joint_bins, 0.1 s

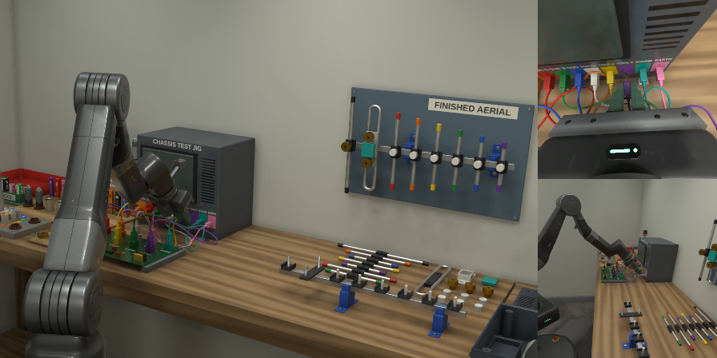R joints -72 43 84 -54 21 -108, 367 615 62, 46 48 -74, 72 -69 0, 12. Torso joints 320. Base. Camera 99 -1245 644, 26 94 -24, 97 -25 4

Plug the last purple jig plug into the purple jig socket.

127 129 124 140 132 119 0 128 128 128 128
